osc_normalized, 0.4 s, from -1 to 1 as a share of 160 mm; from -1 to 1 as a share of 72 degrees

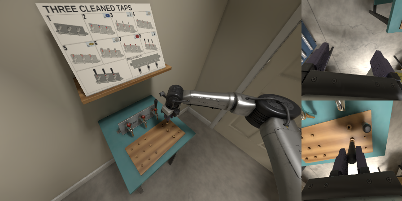R 547 -243 947, 7 2 -100, 31 -95 0, 21. L 356 353 1175, 0 0 -100, 0 -100 0, 94. Base. Head -19 44. Camera 238 -27 1425, 68 -23 -69, -32 -95 0

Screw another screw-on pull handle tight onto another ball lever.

[0.069, 0.527, 0.258, 0.000, 0.000, 0.000, 1.00, 0.000, 0.000, 0.000, 0.000, 0.000, 0.000, -1.00, 0.000, 0.000, 0.000, 0.000, 0.000]
